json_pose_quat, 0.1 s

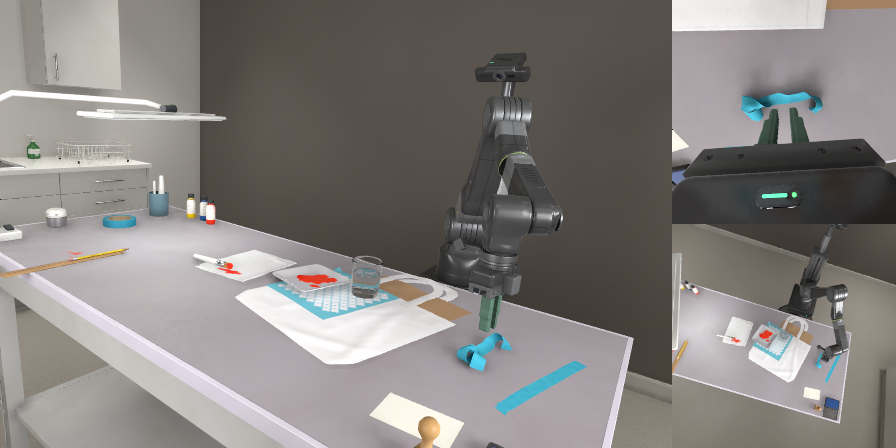R 584 258 66, -1 1 -100, -98 17 1, 16. Camera 1458 490 450, -79 -57 -23, -59 80 7
{"arm": {"position": [0.584, 0.258, 0.066], "rotation": [0.001, 0.643, -0.766, -0.004], "gripper": 0.016}}

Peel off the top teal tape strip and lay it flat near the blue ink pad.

{"arm": {"rotation": [0.000, 0.642, -0.767, -0.003], "gripper": 0.000}}
